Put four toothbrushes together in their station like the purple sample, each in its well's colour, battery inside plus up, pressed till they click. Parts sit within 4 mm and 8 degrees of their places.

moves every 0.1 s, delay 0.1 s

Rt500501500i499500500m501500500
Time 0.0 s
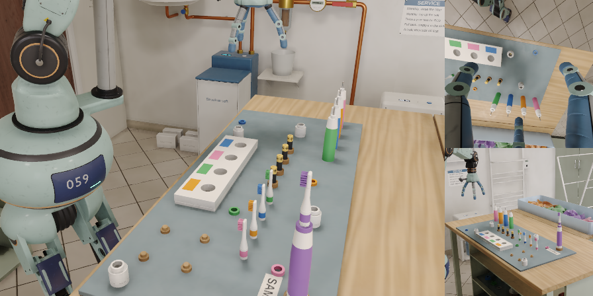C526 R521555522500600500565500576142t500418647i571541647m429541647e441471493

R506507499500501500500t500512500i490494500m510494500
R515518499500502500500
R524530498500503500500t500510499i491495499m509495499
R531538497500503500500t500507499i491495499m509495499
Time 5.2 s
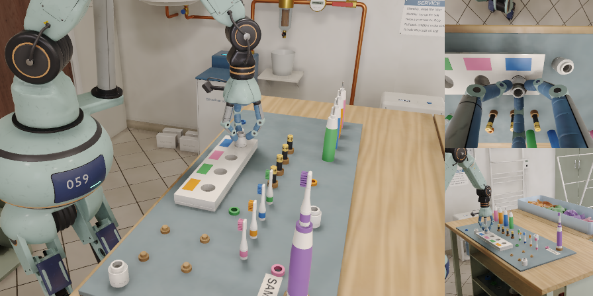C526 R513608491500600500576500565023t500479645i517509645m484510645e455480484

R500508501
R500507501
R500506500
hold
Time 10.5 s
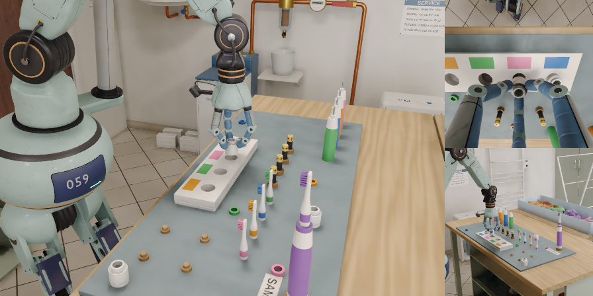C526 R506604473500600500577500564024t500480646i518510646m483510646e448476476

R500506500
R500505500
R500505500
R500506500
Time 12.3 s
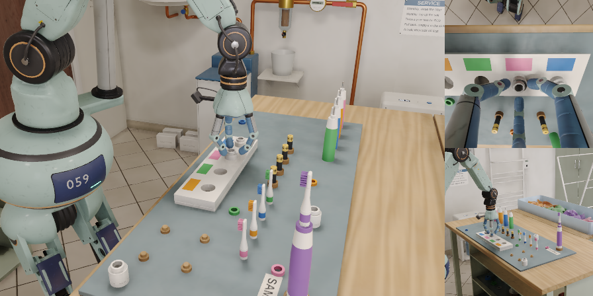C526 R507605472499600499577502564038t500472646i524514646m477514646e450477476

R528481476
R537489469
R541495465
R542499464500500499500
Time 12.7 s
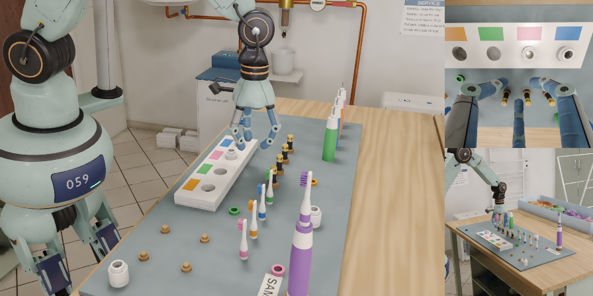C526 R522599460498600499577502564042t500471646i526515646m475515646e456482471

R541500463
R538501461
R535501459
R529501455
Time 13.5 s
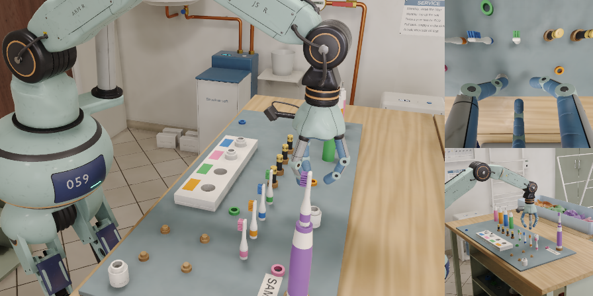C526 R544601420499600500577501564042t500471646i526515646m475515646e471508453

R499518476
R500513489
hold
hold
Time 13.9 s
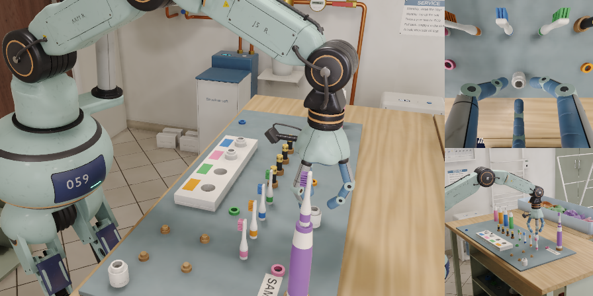C526 R544606414499600500577501564042t500471646i526515646m475515646e472512450

R500500501500500499500
hold
hold
R499506500
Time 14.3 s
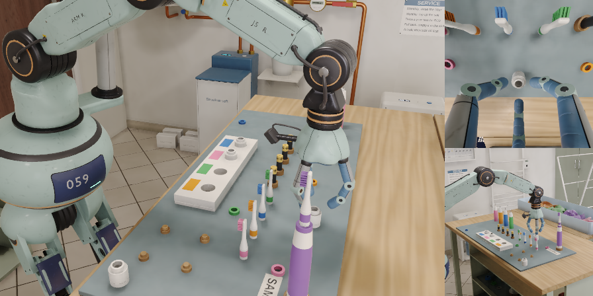C526 R544606414500600500577500564042t500471646i526515646m475515646e472512450

R499512500
R499514500
R500511500t500505500i496498500m504498500
R500507500i492496500
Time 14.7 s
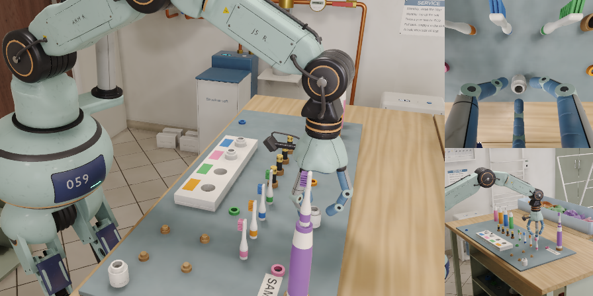C526 R544611414500600500577500564041t500472646i525514646m475514646e472514449

R500504500t500505500i496498500
R500502500t500505500i496498500m504498500
R500502500i497498500m504498500
Rt500501500i499500500m501499500
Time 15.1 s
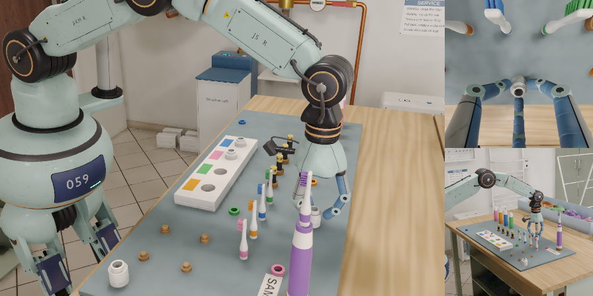C526 R544612414500600500577500564028t500478646i519511646m481511646e473515449

R500499500t500505498i493496497m506496497
R500490500t500510496i488493494m512493494
R498478501t500509496m511494495
R493466503
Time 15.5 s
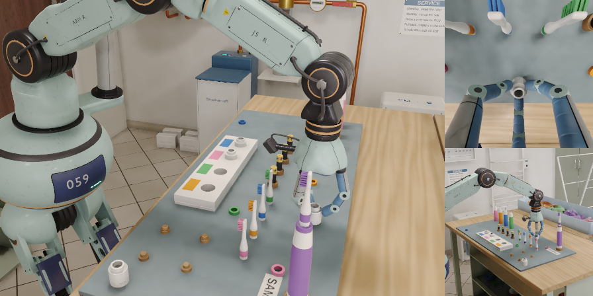C526 R543606414500600500577500564024t500480646i517510645m482510645e471512450

R486460506i489494495
R476462511t500508497m510494495
R467470516t500509496i488493494m511493494
R461480519t500510496i486492494m513492494
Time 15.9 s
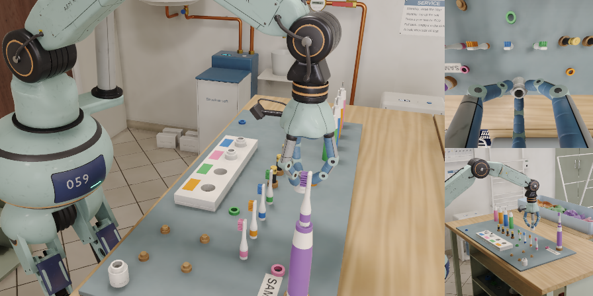C526 R534592419500600500577500564024t500480646i517510645m482510645e462495454

R457488520t500511495i485492492m514492493
R456496520
R455502521i486492493
R455506520
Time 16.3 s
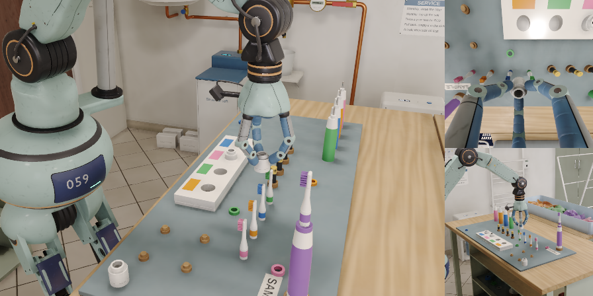C526 R512590429501600500577500564023t500480646i517510645m482510645e448480460

R456510520
R459516519m513492494
R463522517
R475525511
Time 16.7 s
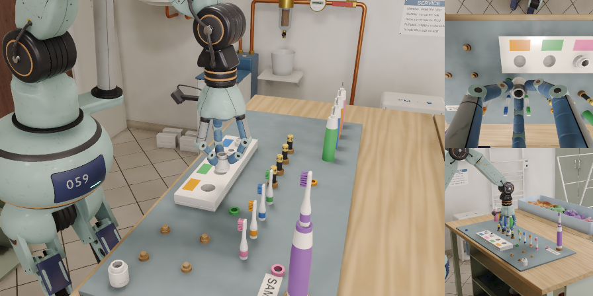C526 R497596436500600500577500564023t500480646i517510645m482510645e440474464

R487525506
R495516502t500510496i487493494m513493494
hold
hold
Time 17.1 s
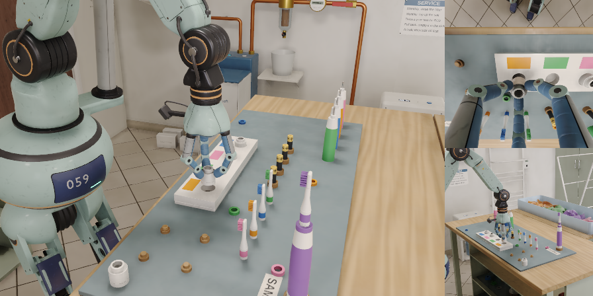C526 R493603438500600500577500564024t500480646i517510646m482510645e442475463

Ri488493494m512493494
Rt500509496m511493495
R500503501i488494494
R500507501
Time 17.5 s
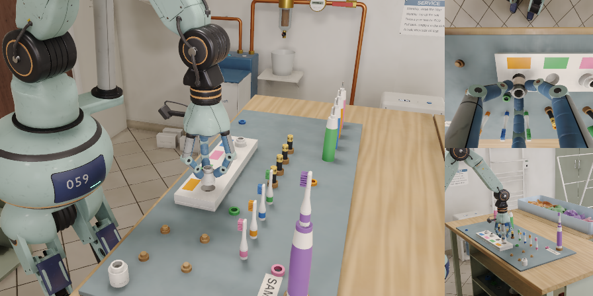C526 R493604438500600500577500564024t500480646i517510646m482510646e442475463

R500507500
R500505500
R500505500
R500506500
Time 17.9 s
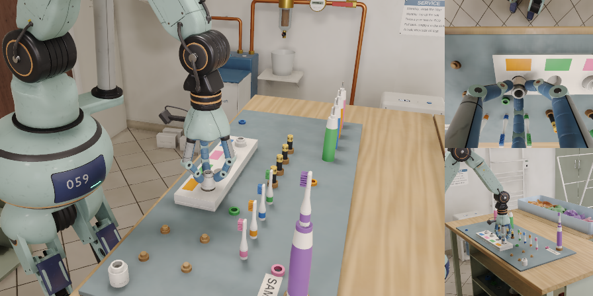C526 R493607438500600500577500564024t500480646i517510646m482510646e443476462

R500507500
R500508500
R500507500
R500506500
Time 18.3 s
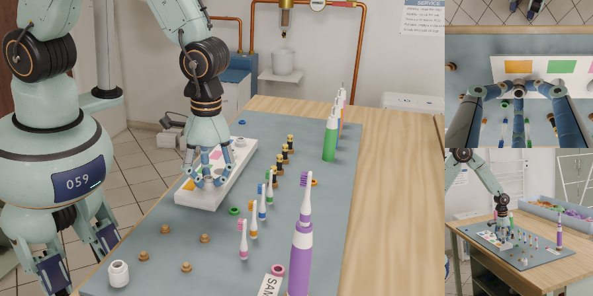C526 R493610438500600500577500564024t500480646i517510646m482510646e445478461

hold
Rt500508497i489493495m511494495
hold
hold
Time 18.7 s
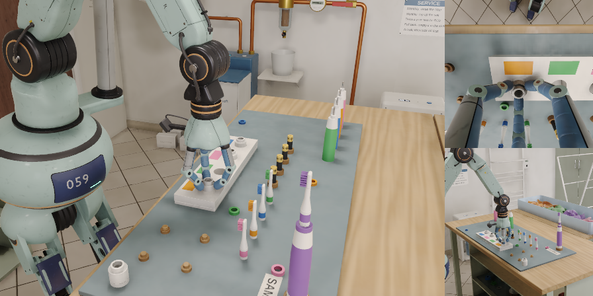C526 R493610438500600500577500564024t500480646i517510646m482510646e446478461

Rt500504498i494497497m506497497
R500499500t500501500i500501500m500500501
Rt500498500i502501500m498501500
R500497500t500496500i503502500m496502500
R499488499t500492500i506503500m494503500
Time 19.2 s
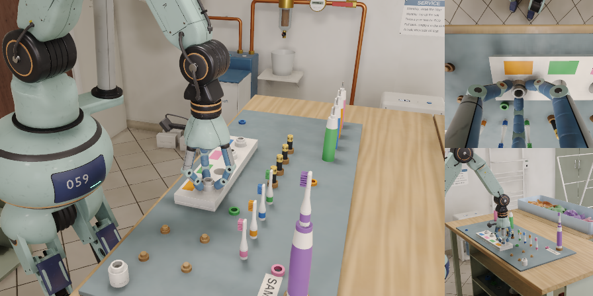C526 R493610438500600500577500564028t500478646i519511646m480511646e445478461

R498479496t500493500i506503500m494503500
R492479485m496502500
R486484473
R481491463
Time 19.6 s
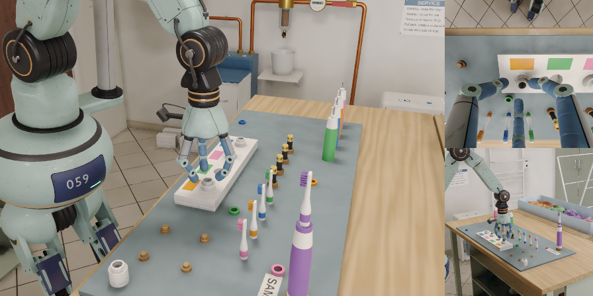C526 R491602434500600500577500564041t500471646i524514646m475514646e439474461

R477497457i501501501
R476501455
R476503455
R476505455
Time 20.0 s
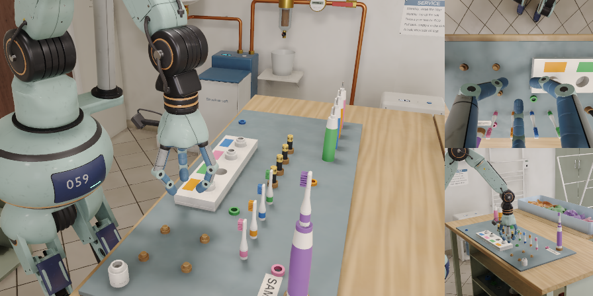C526 R481601415500600501577499564043t500471646i526515647m474514646e436476453

R477505456
R477505457
R477505456
R477505456
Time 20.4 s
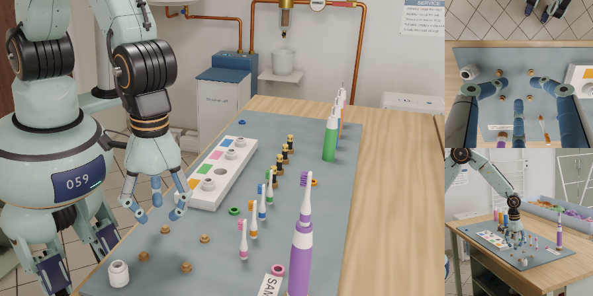C526 R470603395500600501577499564043t500471646i526515647m474514646e433480444

R478505458
R481505464
R485503472
R492502485
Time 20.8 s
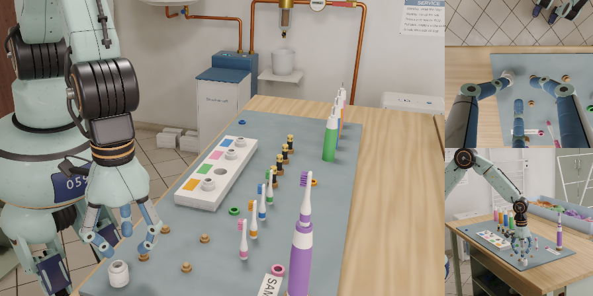C526 R460605377500600501577499564043t500471646i526515647m474514646e431485435

hold
R500500500
hold
R500501500
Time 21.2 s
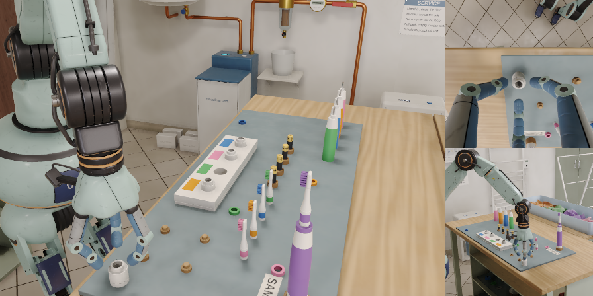C526 R460605376500600500577500564043t500471646i526515647m474514646e431485434

R501507500
R501512500
R500513500
R500510500t500504501i495497500m504499501
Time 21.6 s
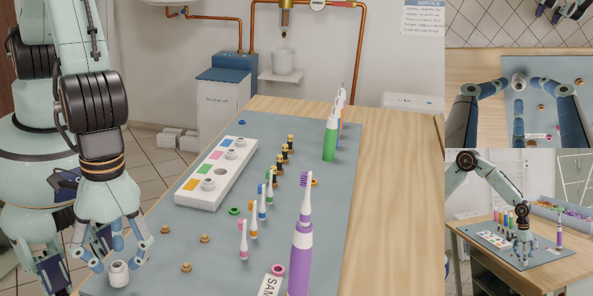C526 R460610376500600500577500564043t500471646i526515647m474514646e432487433

R500507500
R500504500t500504500i495497499m504498500
R500503500t500506500i495497500m505497500
Rt500503499i496498499m504498499
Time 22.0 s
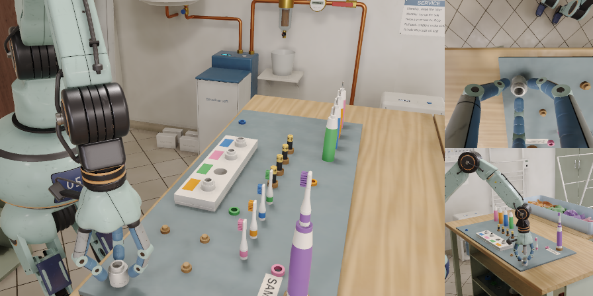C526 R460612376500600500577500564032t500476647i520512647m479513647e432488431

R500501500t500510496i488493494m512493494
R500499501t500503499i497498499m503498499
R502491504t500505499i494496498m505497498
R505481510t500509497i490494496m510495496
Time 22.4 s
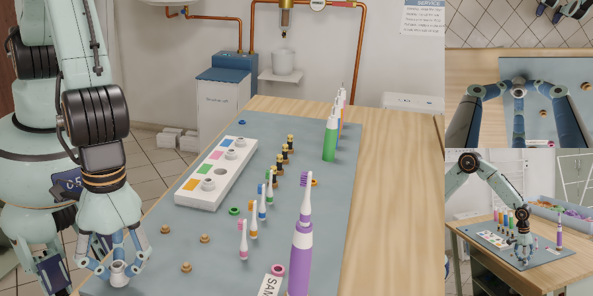C526 R460611376500600500577500564026t500479646i518511646m482511646e432487432

R512479524t500511496i488492494m513493494
R519482538t500509496i489493495m511494495
R522487545t500508497i491494496m509494496
R523490547
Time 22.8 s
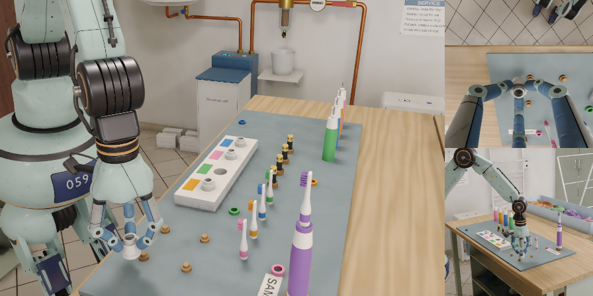C526 R468603391500600500577500564024t500480646i517510646m482510646e433479443

R523493547
R524495548t500507497m509495496
R524496549i492495496m508496497
R524497548t500506497i493495496m507496497
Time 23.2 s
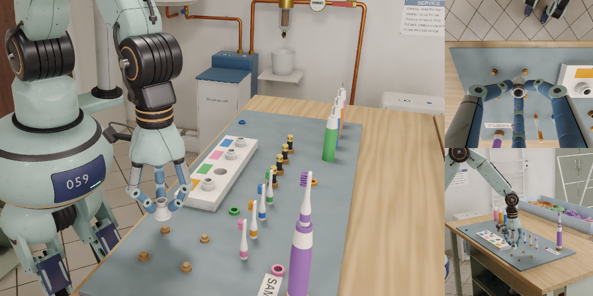C526 R477600410500600499577501564024t500480646i517510646m482510646e435475454

R524496548i493496497
R523496547t500505498
R523497548t500507497i492495496m508495496
R524499548i491494496m509495496
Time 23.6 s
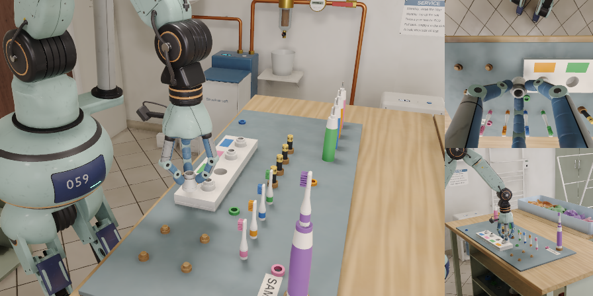C526 R487599431500600499577501564024t500480646i517510646m482510646e437473463

R524501548t500508497
R523504546m510495496
R518509536
R512513524
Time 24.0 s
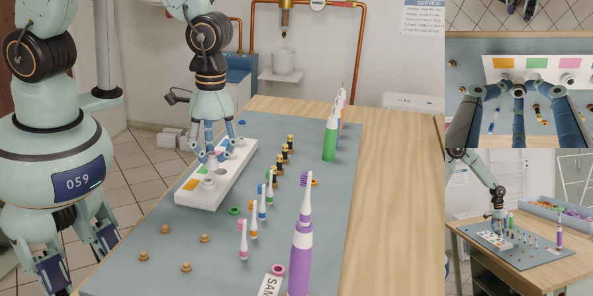C526 R498600452499600499577501564024t500480646i517510646m482511646e442474469

R507510512
Rt500507497i491495496m508495496
hold
Rt500506497i492495496
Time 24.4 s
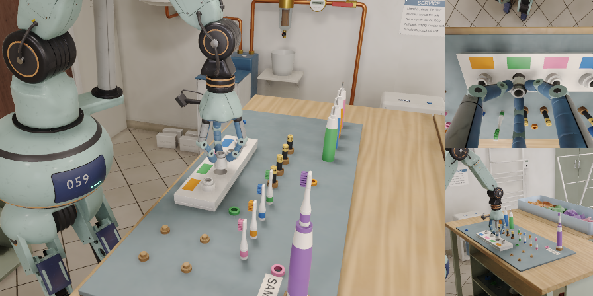C526 R500603455500600500577500564024t500480646i517510646m482511646e444475470

R500501500t500506498m508496497
R500503500
R499506501t500507497i491495496m509495496
R499506500
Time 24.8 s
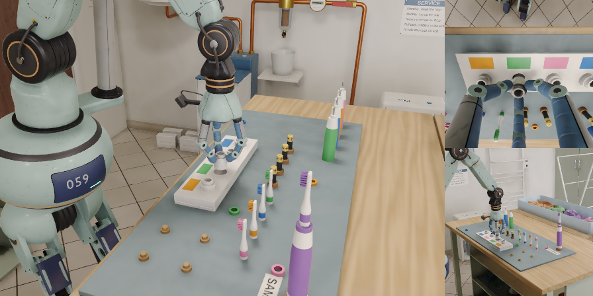C526 R500604456500600500577500564024t500480646i517510646m482511646e445475469

R500505500t500507497i492495496m508495496
R500505500
R500506500
R500507500
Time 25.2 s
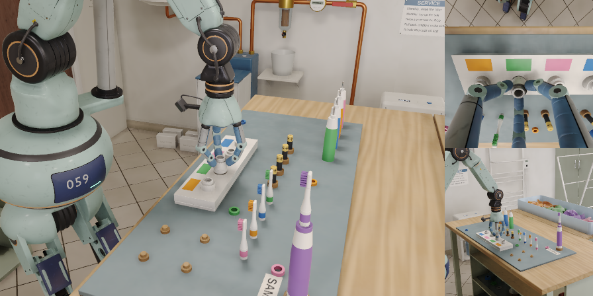C526 R500607456500600500577500564024t500480646i517510646m482510646e447476469

R500508500
R500507500
R500506500
hold
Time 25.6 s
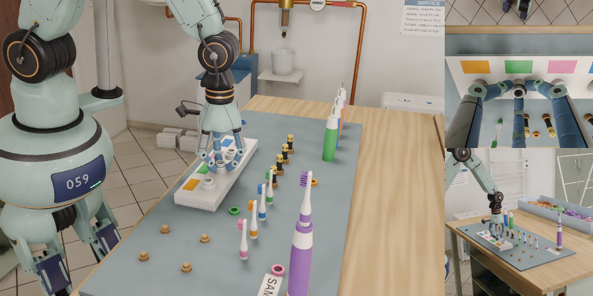C526 R500610456500600500577500564024t500480646i517510646m482510646e449478468

hold
R500500500
hold
Rt500505498i494496497m507497497
Rt500502499i498499499m502499499
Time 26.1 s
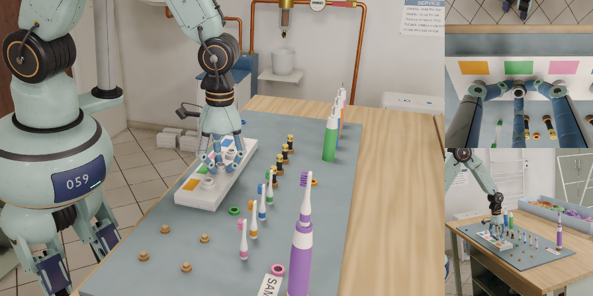C526 R500610456500600500577500564025t500480646i517510646m482511646e449478468

R500499500t500499500i501501500m499500500
R500498500t500497500i503502500m497501500
R500496500t500495500i504502500m496502500
R501488500t500492500i507503500m493504500
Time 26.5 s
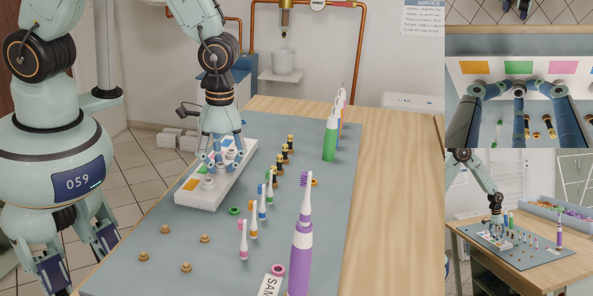C526 R500609456500600500577500564032t500475646i520512646m479512646e448478468

R504480501t500499500i501500500m499500500
R515480504t500507498i492495497m508495497
R528484507t500504500i497498500m503498500
R539492509t500503501i498499501m503499501
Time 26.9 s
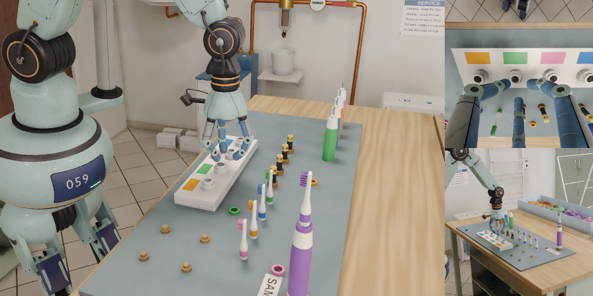C526 R508601458500600500577500564027t500478645i518510645m481511645e447476470

R545497511t500505499i493496498m507496498
R547501511t500501501i500500501m501500501
R545503511t500506497i492495496m508495496
R538504509t500498501i504502502m497502502
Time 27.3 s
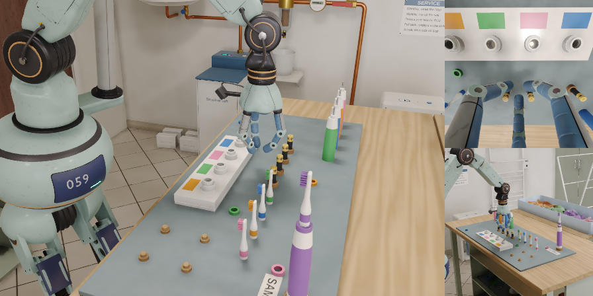C526 R526601462499600500577501564020t500481646i515509645m485509645e459485472

R529503507
R516501504
hold
R500500500
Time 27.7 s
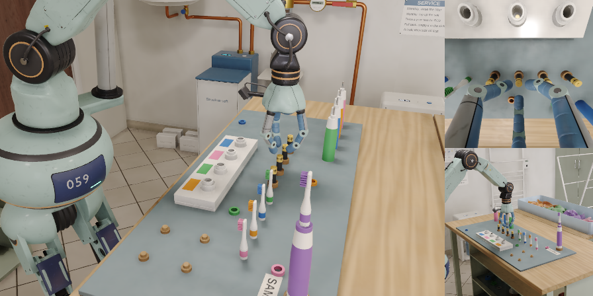C526 R534602464500600500577500564026t500479646i518510647m482511647e464489473

hold
R500501500
R500507500
R499513500
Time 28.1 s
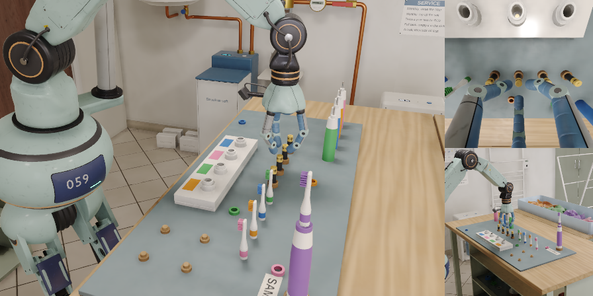C526 R534603464500600500577500564026t500479646i519511647m482511647e464490473

R499514499
R500511500t500504500i495497500m505497500
R500507500
R500504500t500505500i495497500m505497500
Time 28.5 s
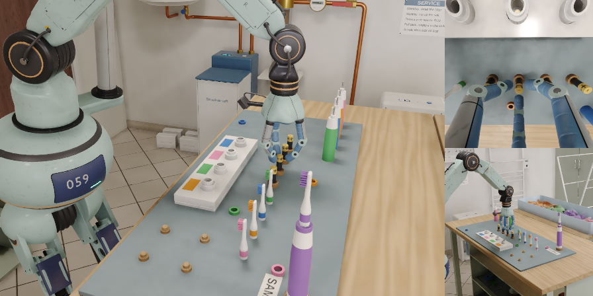C526 R534608463500600500577500564020t500482646i516509647m485509647e466492472

R500503500t500504500i495497499m505497499
Rt500504501i495497500m505497500
R500501500t500504500i495497500m505497500
R500500500t500501499i498499499m501499499
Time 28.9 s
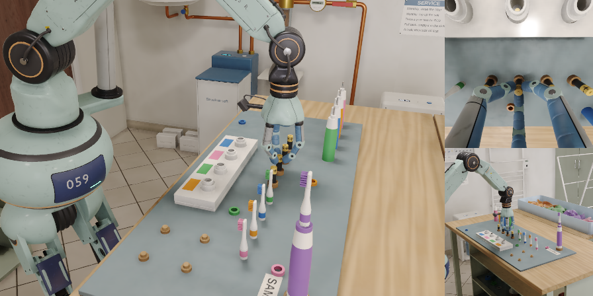C526 R534609463500600500577500564011t500486647i512507648m489507648e466492472

R500493500t500509495i488493492m512493492
R498485498t500517490i478488484m522487484
R487482492t500523486i473484478m528484478
R475484484i474485479m527485479
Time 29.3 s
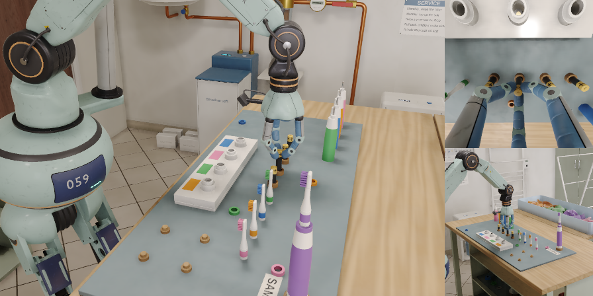C526 R532604462500600500577500564007t500487646i510506646m491506646e463489472

R465486478
R460488474t500521487m525485480
R458491473i475484480
R457492472
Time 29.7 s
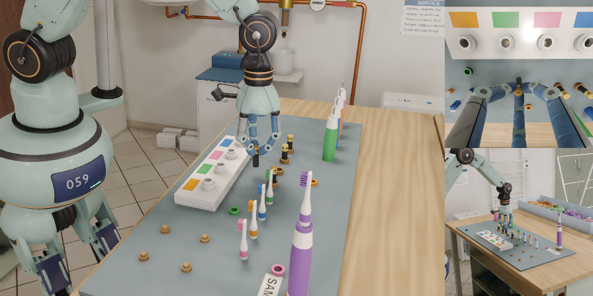C526 R515598451501600500577499564007t500487646i510506646m491506646e450479468

R457492472
R458493473
R465494478
R474495483
